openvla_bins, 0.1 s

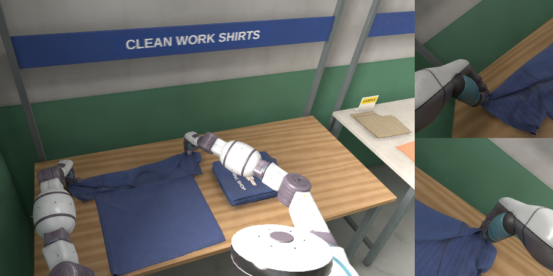R -101 66 1849, -20 58 79, -41 -78 47, 0, tips 20 52 154, 29 68 156, 6 63 154. L -640 195 1617, -11 60 79, 15 80 -58, 0, tips 21 -49 154, 30 -63 155, 6 -63 155. Base. Camera 1262, 8 -78 -62

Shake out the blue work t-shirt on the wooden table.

127 130 132 127 129 128 0 128 128 128 128 128 128 128 128 128 127 130 131 127 128 127 0 128 128 128 128 128 128 128 128 128 128 128 128
